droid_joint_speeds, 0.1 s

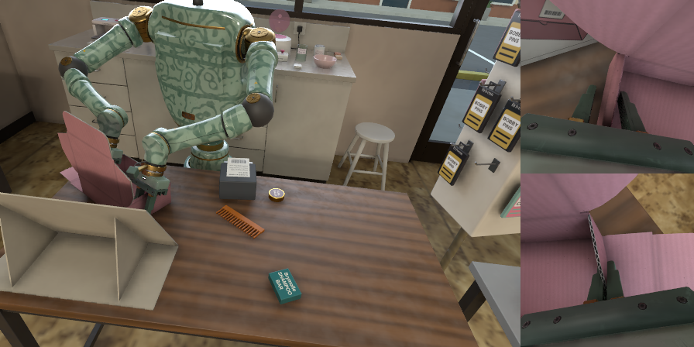R joints 69 28 -96 99 56 -85 -69, 516 -110 18, 50 -2 -86, -4 -100 0, 2. L joints 78 29 -100 87 68 -66 -101, 571 127 31, 42 -8 -90, -20 -98 -1, 35. Torso joints 339. Base. Camera 1088 695 686, -76 -30 -57, -42 90 8

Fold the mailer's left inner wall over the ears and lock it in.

[-0.02, -0.01, -0.01, -0.05, -0.04, 0.05, -0.02, 1.00, 0.04, 0.04, 0.00, 0.12, -0.05, -0.09, 0.08, 0.67, 0.000, 0.000, 0.000, 0.00]
